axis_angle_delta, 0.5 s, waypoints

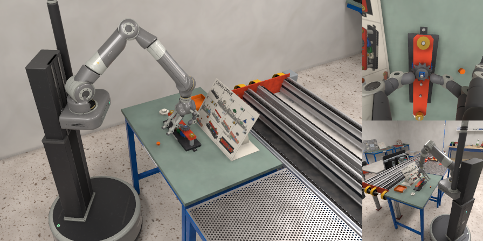R 589 108 103, 0 0 -100, -84 -54 0, 32, tips 0 -29 158, 30 122 159, 0 27 161, -30 122 159. Base. Camera 704 -1501 1352, -7 80 -60, 100 9 0

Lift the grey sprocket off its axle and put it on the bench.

position: 0.0 0.1 -0.7; rotation: 0.08 -0.83 0.56 0.1; gripper: 2.4; thumb: 0.0 0.8 -0.1; index: 0.0 0.3 -0.3; middle: 0.0 -0.6 -0.1; ring: 0.0 0.3 -0.3
base: 0.0 0.0 0.0
